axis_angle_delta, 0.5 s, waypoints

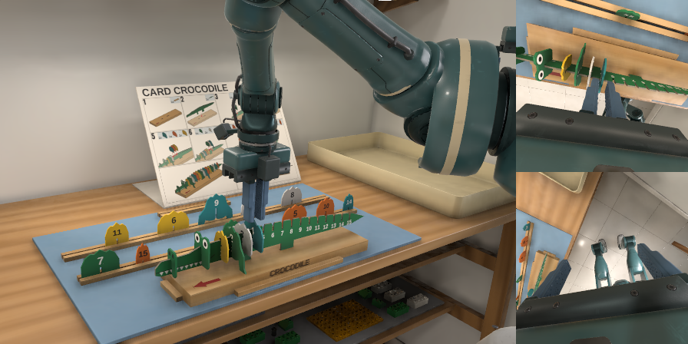R 415 39 329, 0 0 -100, 0 -100 0, 110. L 140 501 118, 1 1 -100, 75 -66 0, 12. Base. Camera -684 311 469, 93 21 -31, 24 -97 4

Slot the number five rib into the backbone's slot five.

right position: 0.0 0.0 0.0
left position: 5.7 -1.1 1.4; rotation: 0.00 0.00 -1.00 27.3; gripper: 2.3
base: 0.0 0.0 0.0
